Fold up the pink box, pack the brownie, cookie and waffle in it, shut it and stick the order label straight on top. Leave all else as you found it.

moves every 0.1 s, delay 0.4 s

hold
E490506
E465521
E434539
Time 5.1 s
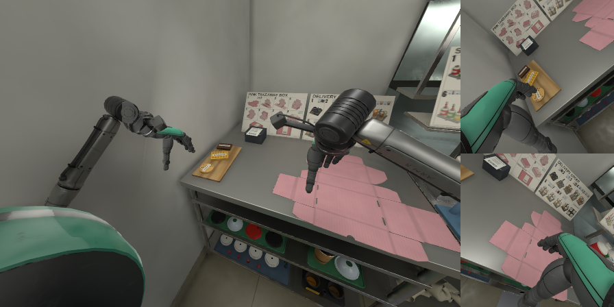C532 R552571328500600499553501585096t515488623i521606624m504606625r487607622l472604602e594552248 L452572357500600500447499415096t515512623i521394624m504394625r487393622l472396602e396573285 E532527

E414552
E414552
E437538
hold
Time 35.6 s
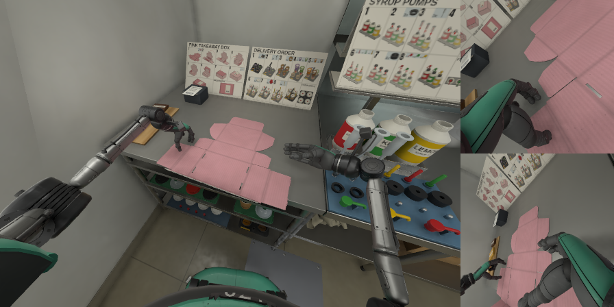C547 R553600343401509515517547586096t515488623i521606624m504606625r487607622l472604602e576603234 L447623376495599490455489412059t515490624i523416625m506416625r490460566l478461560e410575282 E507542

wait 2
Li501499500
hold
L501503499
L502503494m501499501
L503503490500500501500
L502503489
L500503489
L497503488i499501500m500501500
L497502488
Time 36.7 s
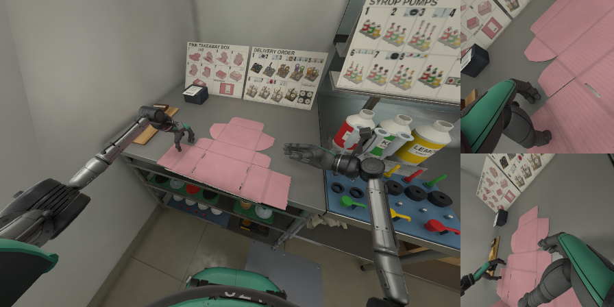C547 R553600343401509515517547586096t515488623i521606624m504606625r487607622l472604602e576603234 L447623375495599490455489411060t515490624i524415625m506415625r490460566l478461560e409575281 E507542

L497502488
L497502490
Lm499501500
hold
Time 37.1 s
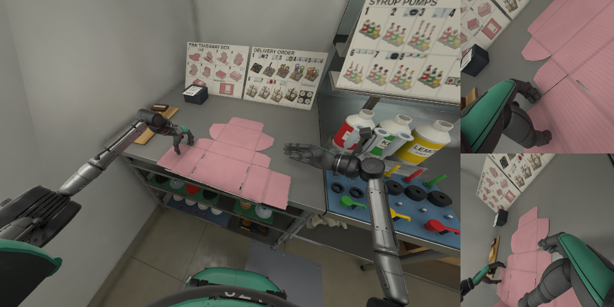C547 R553600343401509515517547586096t515488623i521606624m504606625r487607622l472604602e576603234 L447623370495600492455490411061t515490624i524415625m507414626r490460566l478461560e405576277 E507542

Li500502500
Lm500501500
hold
hold
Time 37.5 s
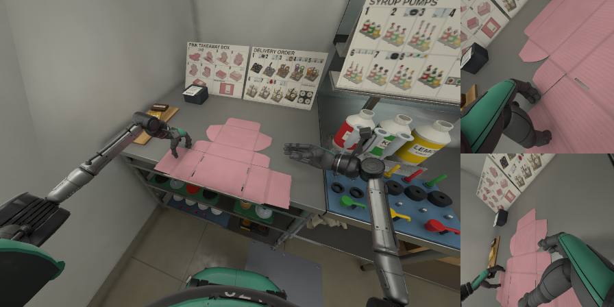C547 R553600343401509515517547586096t515488623i521606624m504606625r487607622l472604602e576603234 L445623366495599491455490411060t515491624i523415625m507415625r490460566l478461560e402576274 E507542

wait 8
Li501502500m501500500
hold
Lm500499500
Li500501500
hold
hold
R501503503 L503490501t500494500i500506500m500505500
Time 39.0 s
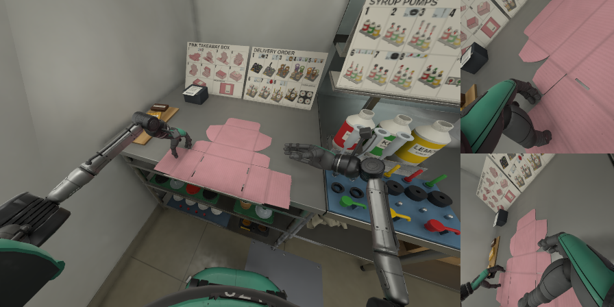C547 R553600343401509515517547586096t515488623i521606624m504606625r487607622l472604602e576603234 L445623366495599491455490411059t515491624i524416625m507416625r490460566l478461560e402576274 E507542

R500505505500499500500 L507480499500502500500t500489500i500512500m500511500
R500505506 L516480489501504499500t500497500i500503500m500505500
R500505506500499500500 L526488476501506499500t501489499i499505500m500505499r500500499l501500499
R500505505500499500500 L533495467502508499500t500499500m500502500r500500499l501500500
R500505505500499500500 L537498463503509498500t500497500i500504500m500504500r501500500
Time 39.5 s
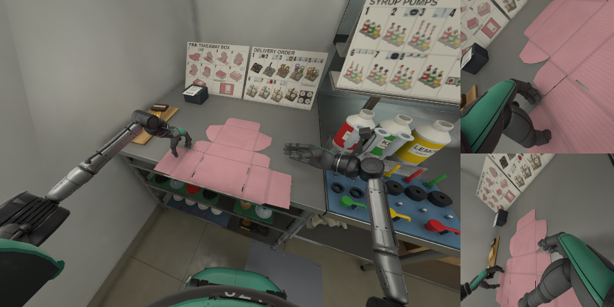C547 R553600343401509514517547586096t515488623i521606624m504606625r487607622l472604602e576603234 L446620365495599491455489412053t515488624i524420625m506419625r490460566l478461560e402576274 E507542

R500505506500499499500 L539499462502509497500t500492498i500505499m500505499r500500499l500500499
R500505506500499499500 L538500463502509498500t502476494i499511498m500511497r500500497l500500498
R501504506500499500500 L534502466502508498500t500498500i500501500m500501500r499500500l500500501
R501505506500499500500 L529505471501507498500t499508502i500496501m500497502l500500501
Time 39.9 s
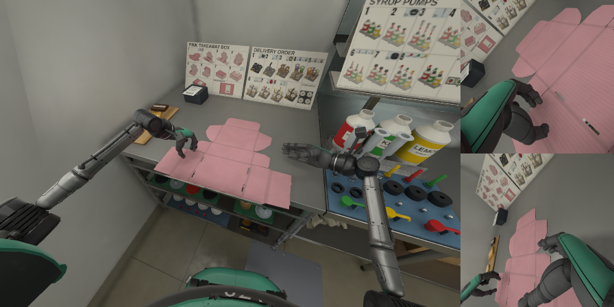C547 R553602345401509513515547587096t515488623i521606624m504606625r487607622l472604602e576602237 L457615354496600494446493416038t515480624i523427625m506425625r490460566l479461560e399576271 E507542

R500505506500498500500 L521510480500505498500m500495502r500500502
R500505506 L513514489500503499500
R500505506500499500500 L506518496
R500505505 L503519499
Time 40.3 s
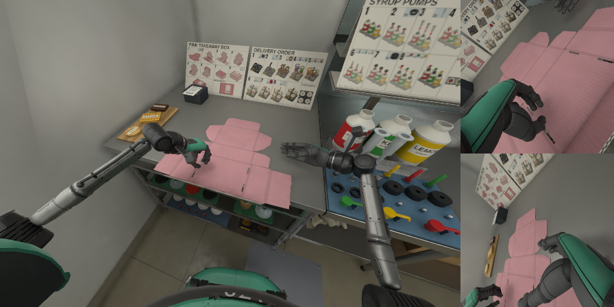C547 R552604347401509511514547587096t515488623i521606624m504606625r487607622l472604602e577601239 L472615339498600499436498423021t516469622i523433625m506432624r490460565l479461559e398578265 E507542

R500503503 L501512501
R501502502 L501505501
hold
hold
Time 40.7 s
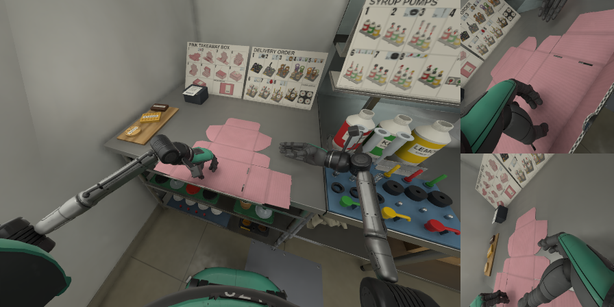C547 R552605349401509509512547588096t515488623i521606624m504606625r487607622l472604602e577601242 L477621334500600499433499426034t515478624i523428625m506428625r490460566l479461560e399581263 E507542

Li501500500
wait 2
L501503501
L501504501t501501500
L501505501
Li500499500
L501506501
Lt501500501m500499501
hold
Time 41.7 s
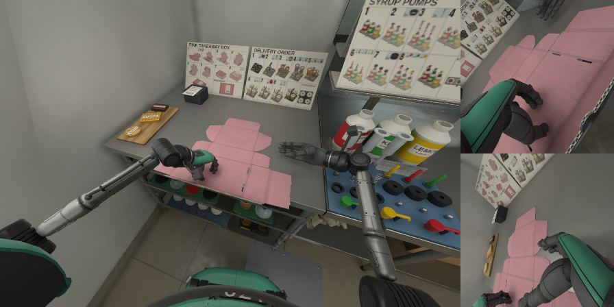C547 R552605350401509509512547588096t515488623i521606624m504606625r487607622l472604602e577600243 L477623334500600499433499426034t515478624i524429625m506429625r490460566l479461560e399581262 E507542

L500506500i499498501
Lm500498501
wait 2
Li500499500
L501506501500500500500
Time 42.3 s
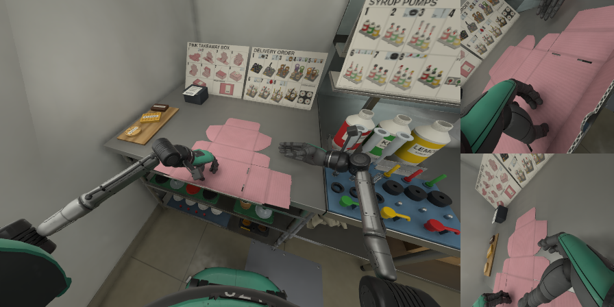C547 R552606350401509509512547588096t515488623i521606624m504606625r487607622l472604602e576600243 L477623334500600499433500426034t515478625i524428625m506429625r490460566l479461560e399581262 E507542

L500507500504500499500
L500507498510500497500
L499507497514500496500t502501499m500497500
L499507497514500496500
L499507498514500496500
L500507498514500495500t501502500
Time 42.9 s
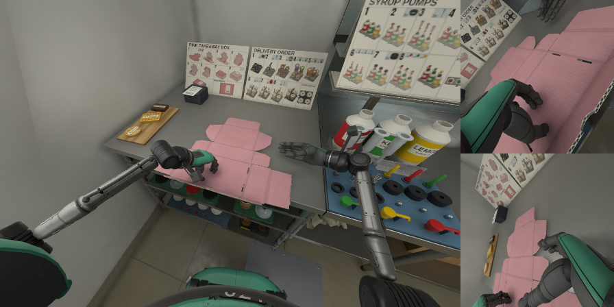C547 R552606350401509509512547588096t515488623i521606624m504606625r487607622l472604602e576601243 L477623334502600504433504426034t515478625i524428625m506429625r490460566l479461560e398581261 E507542

L500507498514500495500t500496500i500502499m500503499
L500507499514500496500t501491499i499505499m500505499r500500497l500500498
L500507500510499497500t501485498i499508499m500508498l501500497
Lt501486497r500500497
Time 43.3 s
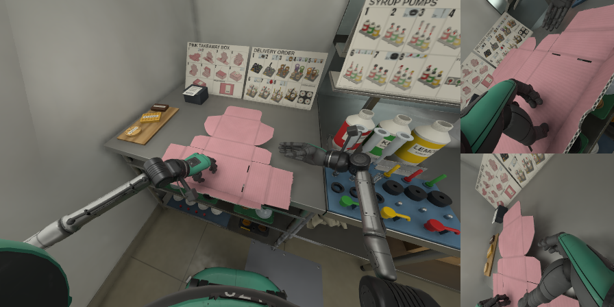C547 R552605350401509509512547588096t515488623i521606624m504606625r487607622l472604602e577600243 L477623333508596525433524430036t515478624i524428625m506426625r490460566l479461560e394581252 E507542

Lt500492499i500503500r500500497l501499497
L502504503500500501500t500501501i500499500m500499501r500500497
Lt500505501i500498500m500497501r500500497l500500498
Lt500507501i501497500m500497501r500499498l500500498
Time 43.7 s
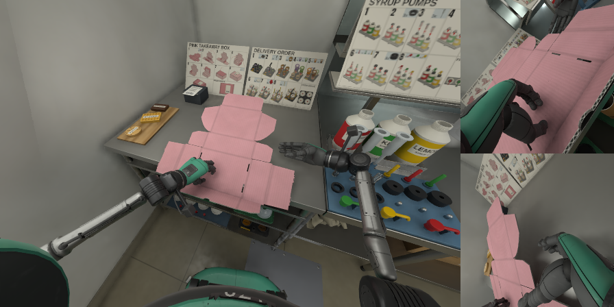C547 R552605350401509509512547588096t515488623i521606624m504606625r487607622l472604602e577601243 L476624333514590541436540435022t515470623i523432625m506433624r490460563l479461557e393583242 E507542

Lt500507502i501496501m500497501l500499499
Lt499508502r500499500
Li500497501r500499502l500500501
Lm500499500l500501502
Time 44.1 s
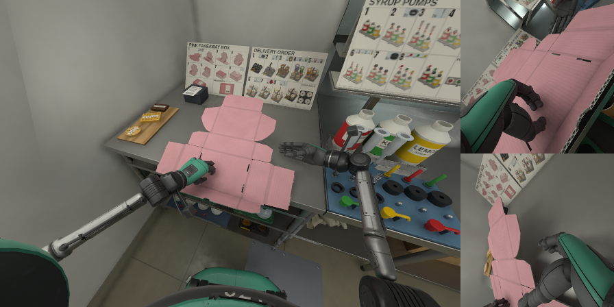C547 R552605350401509509512547588096t515488623i521606624m504606625r487607622l472604602e577600243 L477624332514590541435540435019t516467622i523434624m506432624r490460560l479460554e393583241 E507542

L500506503t500508502r500500503l500501502
Ll501501502
L500505502t500508502i500497500r500501502l501500502
Lm500499500
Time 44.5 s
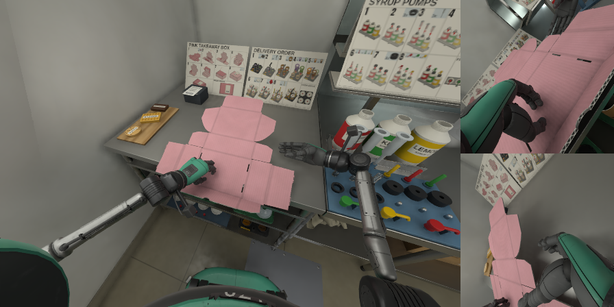C547 R552605350401509509512547588096t515488623i521606624m504606625r487607622l472604602e576600243 L477624333514590541435540435022t515468622i523432625m506430625r490459560l478460554e393583241 E507542

L501506503t499508502l500500501
Lr500500501
Ll500500501
L500506502
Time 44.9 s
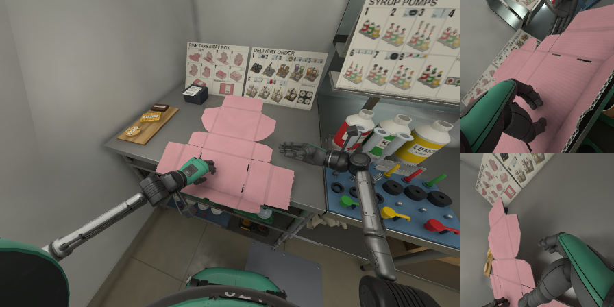C547 R552605350401509509512547588096t515488623i521606624m504606625r487607622l472604602e576600243 L477624333514590541435540435024t516469622i523431625m506429625r491459563l479461557e393583241 E507542

hold
Lt500508502
hold
hold
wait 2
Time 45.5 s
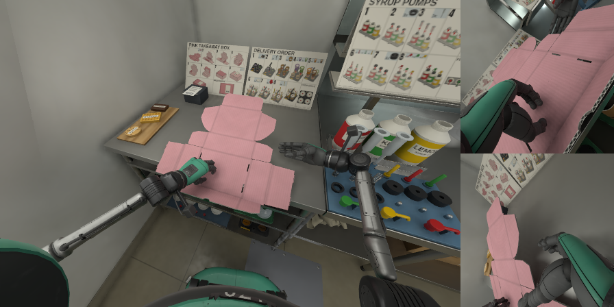C547 R552605350401509509512547588096t515488623i521606624m504606625r487607622l472604602e576601243 L477624333514590541435540435024t515469623i523430624m506429625r491460564l479460558e393583241 E507542

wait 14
R489502506
R476502510500499500500e496501503
R471502512e499499503
R472503511e497500503
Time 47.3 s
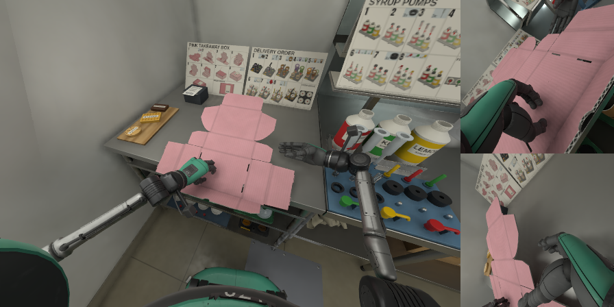C547 R552605350401509509512547588096t515488623i521606624m504606625r487607622l472604602e577601243 L477624333514590541435540435025t516470623i523430624m506429625r491460564l479460558e393583241 E507542

R472502511e499499504
R472502511e498499505
R472502511e496498507
R474503510e499497507
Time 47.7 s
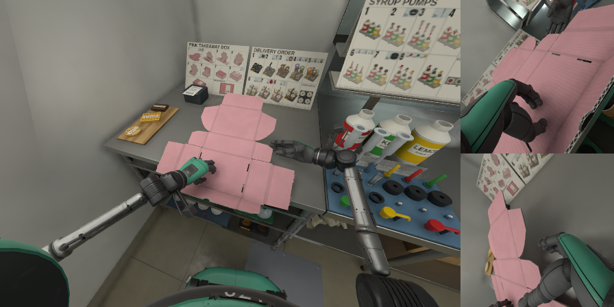C547 R542606353401509508511546588096t515488623i521606624m504606625r487607622l472604602e576600244 L477624333514590541435540435025t516470623i523430624m506429625r491460564l479460558e393583241 E507542

R484502507e502498505
R496502504499500500500
hold
hold
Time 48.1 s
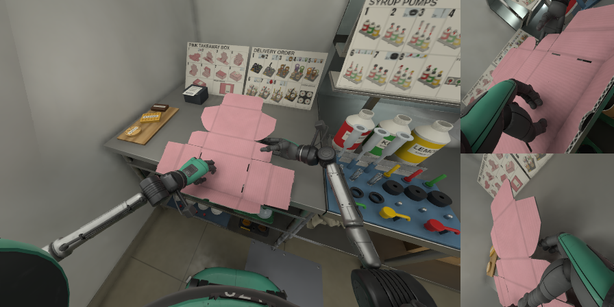C547 R529606357401509508511546588096t515488623i521606624m504606625r487607622l472604602e575599247 L477624333514590541435540435025t516470623i523430624m506429625r491460564l479460558e393583241 E507542

hold
hold
hold
R501503502
hold
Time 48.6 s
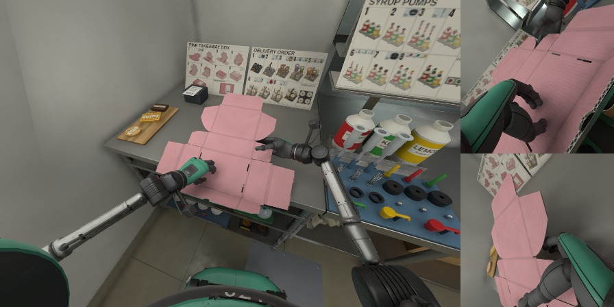C547 R526606358401510508511547588096t515488623i521606624m504606625r487607622l472604602e576599249 L477624333514590541435540435025t516470623i523430624m506429625r491460564l479460558e393583241 E507542

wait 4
L501506504496500501500
L502508506490500503500
L502509508486500505500
L502510508485500506500
L501511508484500506500
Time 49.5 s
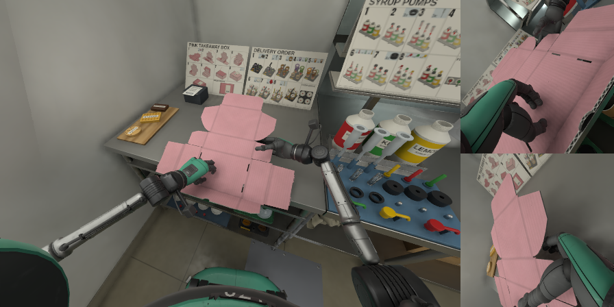C547 R526606358401510508511547588096t515488623i521606624m504606625r487607622l472604602e576599249 L477624333514590541435540435025t516470623i523430624m506429625r491460564l479460558e393583241 E507542

Ri501499500 L501512507484499506500
L501512506484499506500
L500513506483500506500
R501501504 L500513505486500505500t500502500i501493503m500495503r500500502l500500501
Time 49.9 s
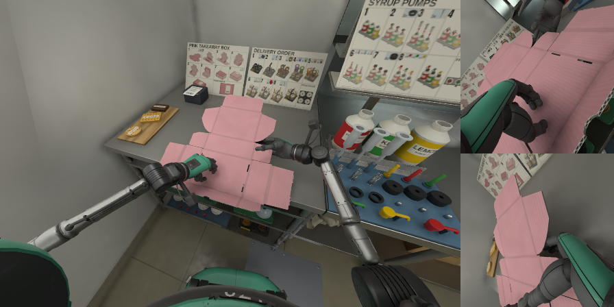C547 R526606358401510508511547588096t515488623i520607624m504606625r487607622l472604602e576599249 L477623334509596527433526430026t516472624i523432624m506431624r491460564l479460558e393581251 E507542

Ri502499501 L499514503i501492503m500493504
Li501489504m500491505
L498514501i502487504m501489505
Li502486503m501489505
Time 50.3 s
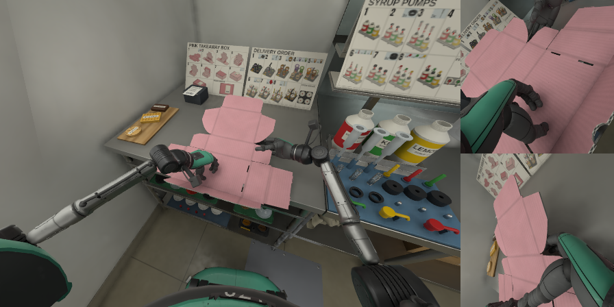C547 R526606358401509508511547587096t515488623i520606624m504606625r487607622l472604602e575599249 L478623335503600506432507427028t515477625i523434623m506433622r491460564l479460558e397581261 E507542

Li502485503m501488505
Ri501498501 Li502484503m500487505
Li502483503m500486505
R501502503i501498501 Li502482502m500486505
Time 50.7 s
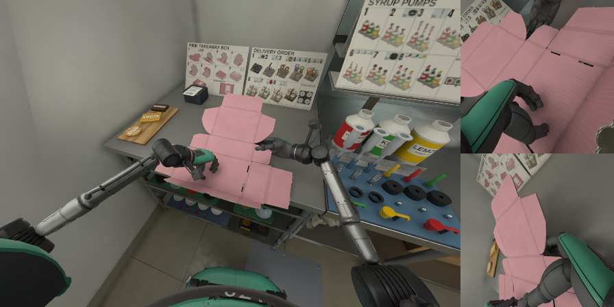C547 R526606359401509508511547587096t515488623i521607624m504606625r487607622l472604602e575599249 L478623336502600502432503426029t515478624i523435624m506433623r491460566l479460559e398581263 E507542

L500514502i502482502m500485505
Li502481502
Ri501498501 L500513503m500485504
L501513503497500502500i502482501m500485504
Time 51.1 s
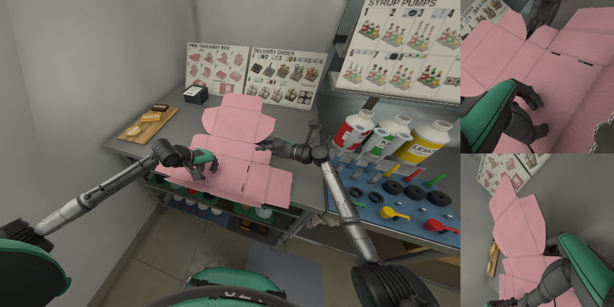C547 R526606359401509508511547587096t515488623i521606624m504606625r487607622l472604602e575599249 L478623336502600502432503426031t515478624i523433625m506432624r491460566l479460559e398581263 E507542

L501513503i502482501m500485504
Li502482501m500485504
L501512503m500484504
hold
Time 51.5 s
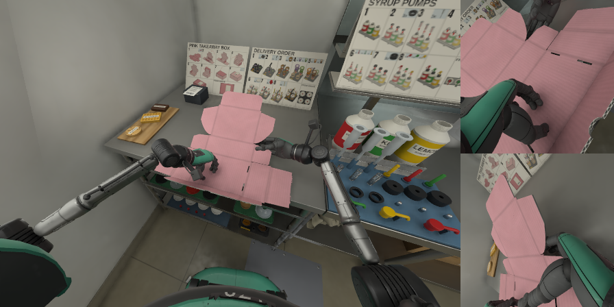C547 R527606359401509508511547587096t515488623i521606624m504606625r487607622l472604602e576599249 L477623335502600502432502426033t515478624i523430626m506430625r491460566l479460559e398581263 E507542

Li503484500
hold
Lm501484503
hold
Li501492501m501484504
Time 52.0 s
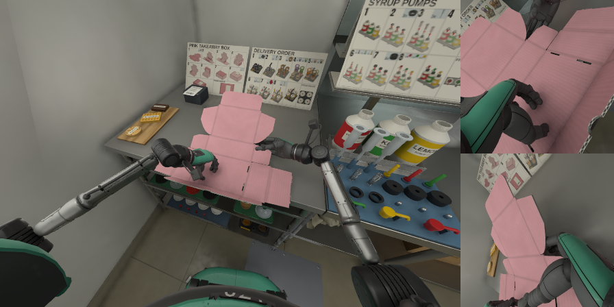C547 R527606359401509508511547587096t515488623i521606624m504606625r487607622l472604602e576599249 L477622335501600501432502426035t515479624i523427626m506429625r491460566l479460559e398581263 E507542

Li501495501
Li500497501
Li500499500
L502512502i500501500m500486503
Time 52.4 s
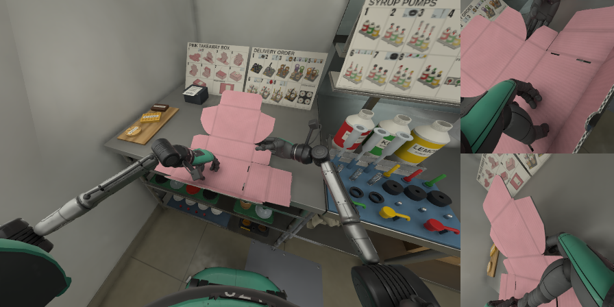C547 R527606358401509508511547587096t515488623i521606624m504606625r487607622l472604602e576599249 L477623335501600501432502426040t515479624i525420626m506428625r491460566l479460559e398581263 E507542

L501512502i500502500
Li499503500
Ri500498500 Li499504500
Li499505500
L500512501i499506500m501486503
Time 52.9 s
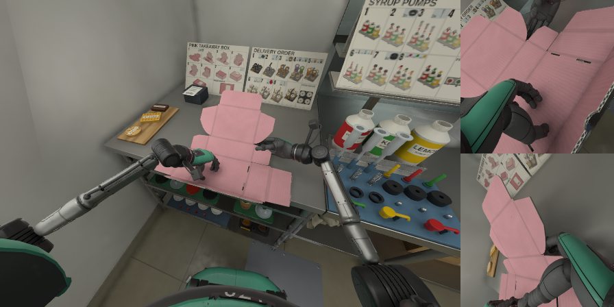C547 R527606358401509508511547587096t515488623i521606624m504606625r487607622l472604602e576599249 L477623335501600502432502426039t515479624i525421626m506428625r491460566l479460559e398581263 E507542

L500512501i499507500
Li499508500
Ri502496501 L500513501i499509499
Ri502494502 Li498509499m501489503
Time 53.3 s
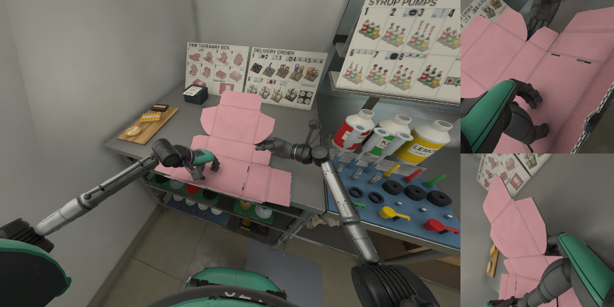C547 R527606358401509508511547587096t515488623i520605624m504606625r487607622l472604602e575599249 L478623335502600502432502426039t515479624i525422626m506427625r491460566l479460559e398581263 E507542

Ri502492503 Li498510499
Ri501491503 Li499508499m501490503
Ri501493502 Lm501491503
Ri500494501 Lt499500500i501498500m500492503
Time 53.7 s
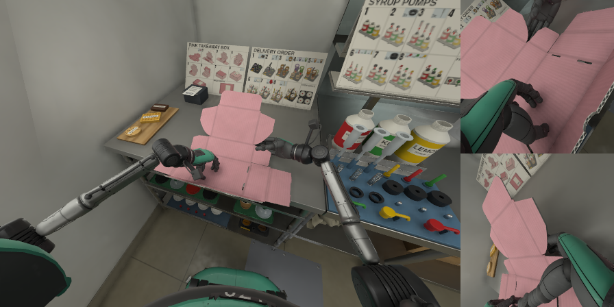C547 R527606358401509508511547587096t515488623i521605624m504606625r487607622l472604602e575599249 L478623336502600502432503426039t515479624i525424626m506426626r491460566l479460559e398581263 E507542

Li501495500
Lm500493503
Ri500495501 L499512500i500497500m500494503
Ri500494502
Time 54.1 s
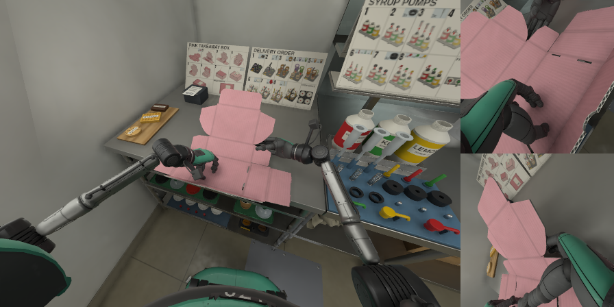C547 R527606359401509508512547587096t515488623i521599626m504606625r487607622l472604602e575599249 L478623336501600502432502426034t516478624i523434625m507425625r491460566l479460559e399581263 E507542

Ri500493502 L499513500t499500500m500495503
Ri500494501 Lm500496503
Ri500496500
Ri500498500 Lt498499500m500497503
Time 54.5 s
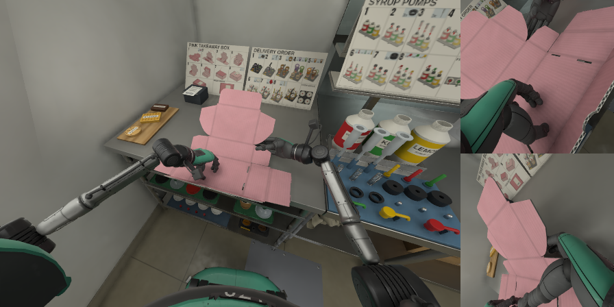C547 R527606359401509508512547587096t515488623i521599626m504606625r487607622l472604602e575599249 L478623336501600502432502426036t515478624i524429625m506425626r491460566l479460559e399581263 E507542

Ri500497501
Ri500495501 Lm500498502
Ri500496501
Lm500499502
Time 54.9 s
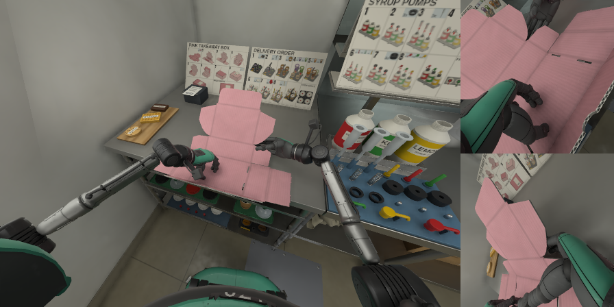C547 R527606359401509508511547588096t515488623i521597626m504606625r487607622l472604602e575599249 L478623336501600502432502426037t515479624i524428625m506425626r491460566l479460559e399581263 E507542

hold
Lm500500502
R499500499502498498500i500497500
R498496492506495494500
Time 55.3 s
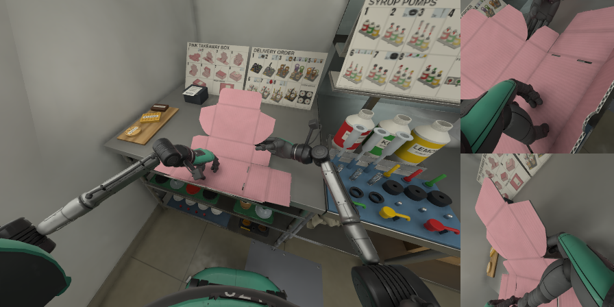C547 R527606358401509508511547588096t515488623i521597626m504606625r487607622l472604602e575599249 L478623336501600501432502426037t515479624i524428625m506425626r491460566l479460559e399581263 E507542

R496493485510492491500 Lt498498500m500501502
R495492483511490491500
R495492483510490490500 Lt498497500m500501502
R495493484510490490500i499494502
R495496485511491490500i499493502 Lm500502501
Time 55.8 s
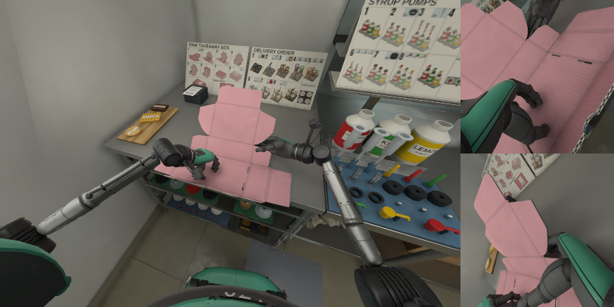C547 R526605356401515504510541591096t515488623i521599626m504606625r487607622l472604602e576599248 L478623336501600501432502426037t515480624i524428625m506426626r491460566l479460559e399581263 E507542

R495500485511492489500 Lt498497500
R496504486510493488500
R495509486510494488500i501495501 Lt498496499m500503500
R496510489508496490500i500496501
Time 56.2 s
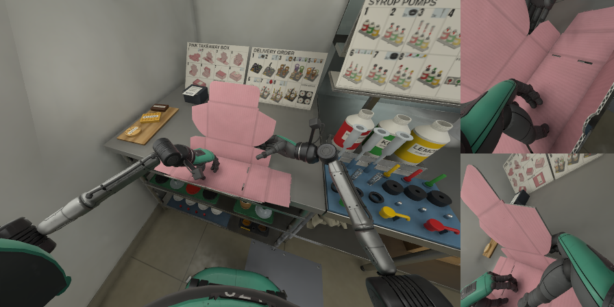C547 R524601347405530494502525597096t515488623i520598626m504606625r487607622l472604602e580598245 L478623336501600501432502426037t515479625i524428625m506426626r491460566l479460559e399581263 E507542

R499506496504498495500 Lm500504500
Ri500497500 Lm500505500
Ri500498500
Ri499499500 Lm500506500
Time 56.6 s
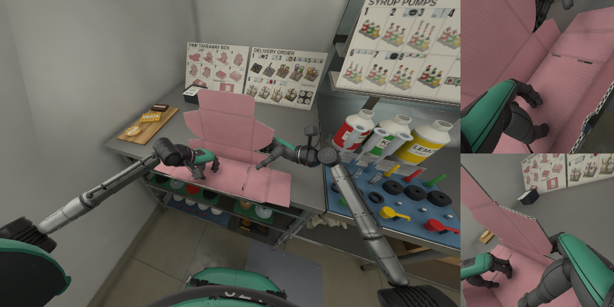C547 R522603340412547492496509600096t515488623i521596627m504606625r487607622l472604602e584598241 L478623336501600501432501426036t515479624i524428625m506426626r491460566l479460559e399581263 E507542

Lm500506499
Lm500507499
hold
hold
